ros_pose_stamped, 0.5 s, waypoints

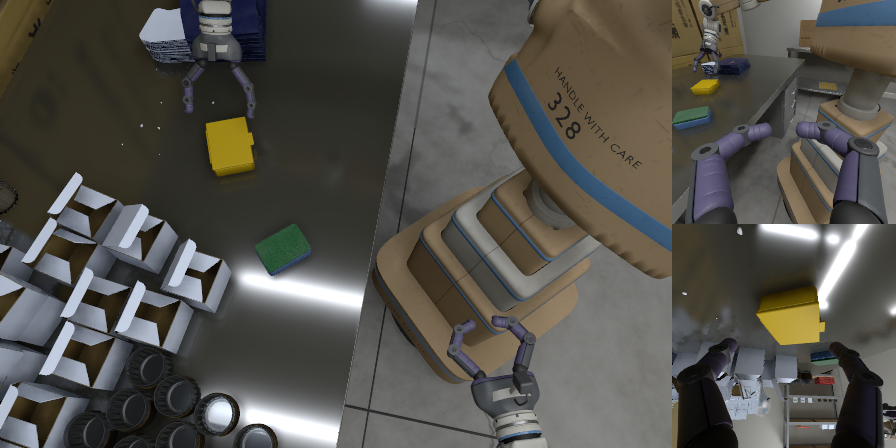R 481 -524 87, 39 49 -78, -78 62 0, 110, tips 0 -64 146, 0 63 147. L 339 98 173, -43 -87 -22, -90 43 5, 25, tips 0 21 130, 0 -21 131. Camera 622 86 932, -22 -30 -93, -83 55 2
right_pose: {position: {x: 0.4812, y: -0.5244, z: 0.0872}, orientation: {x: -0.411, y: 0.848, z: 0.145, w: 0.301}}
right_gripper: {position: 0.1096}
right_thumb: {thumb_x: 0.0000, thumb_y: -0.0636, thumb_z: 0.1459}
right_index: {index_x: 0.0000, index_y: 0.0626, index_z: 0.1469}
left_pose: {position: {x: 0.3393, y: 0.0980, z: 0.1734}, orientation: {x: 0.429, y: -0.652, z: 0.315, w: 0.540}}
left_gripper: {position: 0.0246}
left_thumb: {thumb_x: 0.0000, thumb_y: 0.0206, thumb_z: 0.1297}
left_index: {index_x: 0.0000, index_y: -0.0206, index_z: 0.1306}

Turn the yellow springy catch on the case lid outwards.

right_pose: {position: {x: 0.4804, y: -0.5173, z: 0.0217}, orientation: {x: -0.411, y: 0.849, z: 0.145, w: 0.300}}
right_gripper: {position: 0.0985}
right_thumb: {thumb_x: 0.0000, thumb_y: -0.0572, thumb_z: 0.1459}
right_index: {index_x: 0.0000, index_y: 0.0580, index_z: 0.1469}
left_pose: {position: {x: 0.3393, y: 0.0979, z: 0.1734}, orientation: {x: 0.429, y: -0.652, z: 0.316, w: 0.540}}
left_index: {index_x: 0.0000, index_y: -0.0200, index_z: 0.1308}
